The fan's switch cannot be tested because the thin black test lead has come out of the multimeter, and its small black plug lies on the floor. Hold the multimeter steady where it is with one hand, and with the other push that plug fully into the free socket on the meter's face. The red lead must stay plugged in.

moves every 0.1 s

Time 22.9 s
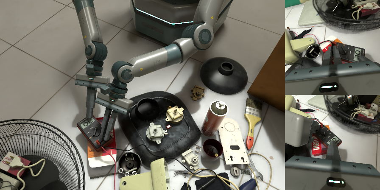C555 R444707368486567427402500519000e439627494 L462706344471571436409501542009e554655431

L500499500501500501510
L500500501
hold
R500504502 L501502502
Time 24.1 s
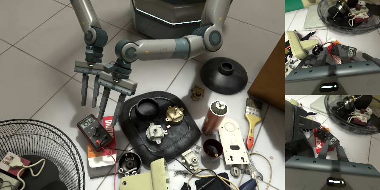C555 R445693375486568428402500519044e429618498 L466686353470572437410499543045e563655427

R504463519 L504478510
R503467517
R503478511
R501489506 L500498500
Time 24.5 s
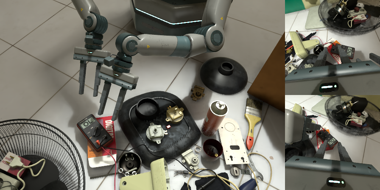C555 R446683380486568428402500519045e422611502 L467682355470572437409499543045e564654426

hold
R500499501
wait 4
R500499499
hold
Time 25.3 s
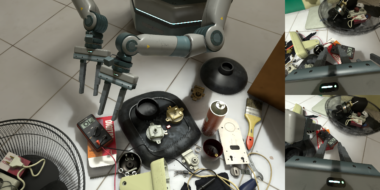C555 R446682380486568428402500519045e422610502 L467682355470572437409499542045e564654426

hold
hold
hold
hold
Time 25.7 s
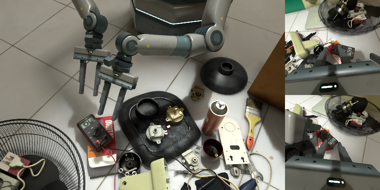C555 R446682380486568428402500519045e422610502 L467682355470572437409499542045e564654426

hold
hold
hold
hold
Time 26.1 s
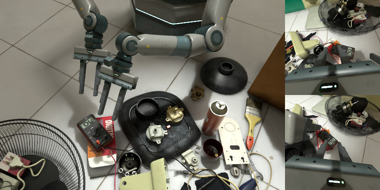C555 R446682380486568428402500519045e422610502 L467682355470572437409499542045e564654426

hold
hold
hold
hold
hold
hold
R500499500
done
